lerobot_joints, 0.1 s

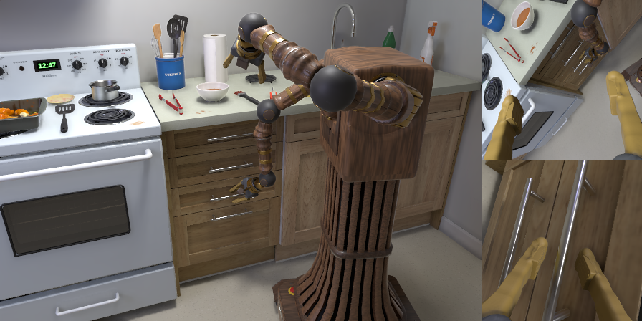R joints 63 5 1 68 27 56 122, 441 -363 36, 64 -44 -63, 20 -69 69, 36. L joints 114 44 95 106 130 60 -52, 422 36 695, 5 -74 -67, -89 27 -37, 100. Torso joints 351. Camera 506 1236 969, -5 -90 -43, -100 6 -1
{"right_j1.pos": 62.8, "right_j2.pos": 4.8, "right_j3.pos": 1.3, "right_j4.pos": 67.7, "right_j5.pos": 27.0, "right_j6.pos": 55.8, "right_j7.pos": 121.6, "right_grip.pos": 36, "left_j1.pos": 114.2, "left_j2.pos": 43.8, "left_j3.pos": 95.1, "left_j4.pos": 106.2, "left_j5.pos": 129.7, "left_j6.pos": 59.7, "left_j7.pos": -51.8, "left_grip.pos": 100, "t1.pos": 350.6}

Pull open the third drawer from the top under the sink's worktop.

{"right_j1.pos": 62.3, "right_j2.pos": 5.0, "right_j3.pos": 1.3, "right_j4.pos": 66.2, "right_j5.pos": 26.9, "right_j6.pos": 54.6, "right_j7.pos": 121.3, "right_grip.pos": 36, "left_j1.pos": 114.1, "left_j2.pos": 43.8, "left_j3.pos": 95.1, "left_j4.pos": 106.1, "left_j5.pos": 129.7, "left_j6.pos": 59.7, "left_j7.pos": -51.8, "left_grip.pos": 100, "t1.pos": 350.7}
